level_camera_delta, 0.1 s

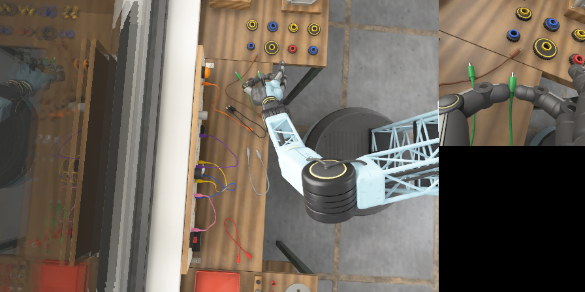R 169 1418 396, -10 70 71, 96 -10 24, 4, tips 0 -14 157, 30 94 177, 0 13 161, -30 95 176. Base. Camera 1467, 1 100 9, 100 -1 0

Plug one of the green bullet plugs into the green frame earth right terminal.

R497490497500491501496t500507496i500500500m500486491r500500500 B500500500
